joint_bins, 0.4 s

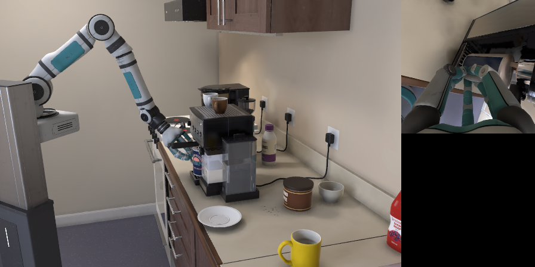R joints 43 43 117 50 -31 52, 429 -478 1010, 17 -70 -70, -88 -42 21, 3, tips 0 -11 146, 9 -3 145, 4 6 146, -7 8 146, -19 -6 145. Torso joints 857. Camera -913 -1355 1575, 82 50 -28, 52 -86 -3

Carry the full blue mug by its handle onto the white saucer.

123 119 152 116 115 144 45 128 128 128 128 128 129 128 128 128 128 128 128 128 128 128 128
